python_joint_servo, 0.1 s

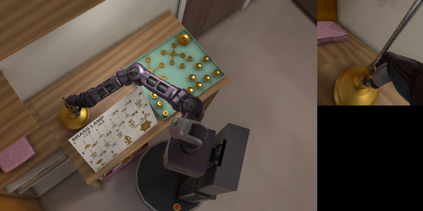R joints 73 28 -100 70 42 -42 92, 646 -96 96, 9 30 -95, 95 -30 0, 18, tips 13 18 105, 13 59 106, 5 38 53, -9 36 48, -18 35 43. Torso joints 681. Base. Camera 166 272 1688, 3 -32 -95, -96 -29 6
arm.servo_j([1.274, 0.482, -1.744, 1.219, 0.739, -0.734, 1.611])
arm.gripper.move(0.018)
arm.move_thumb(0.013, 0.018, 0.105)
arm.move_index(0.013, 0.059, 0.106)
arm.move_middle(0.005, 0.038, 0.053)
arm.move_ring(-0.009, 0.036, 0.048)
arm.move_little(-0.018, 0.035, 0.043)
torso.move(0.681)
base.move(0.000, 0.000, 0.000)

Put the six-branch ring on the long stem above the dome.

arm.gripper.move(0.023)
arm.move_thumb(0.013, 0.015, 0.105)
arm.move_index(0.013, 0.063, 0.106)
arm.move_middle(0.005, 0.038, 0.058)
arm.move_ring(-0.009, 0.034, 0.054)
arm.move_little(-0.018, 0.033, 0.048)
